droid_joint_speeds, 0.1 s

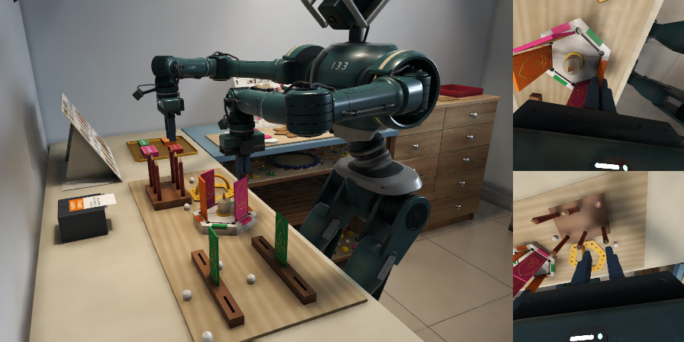R joints 91 52 -85 93 -89 96 -138, 492 -276 972, -1 0 -100, -1 -100 0, 25. L joints 90 16 -94 107 88 -86 1, 368 -3 907, 0 1 -100, -100 1 0, 3. Torso joints 367. Base. Camera 754 944 1294, -39 -86 -34, -91 41 -1

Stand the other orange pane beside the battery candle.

[0.00, 0.00, 0.00, 0.00, 0.00, 0.00, 0.00, 0.77, 0.00, 0.00, 0.00, 0.01, -0.01, 0.00, 0.01, 0.87, 0.000, 0.000, 0.000, 0.00]
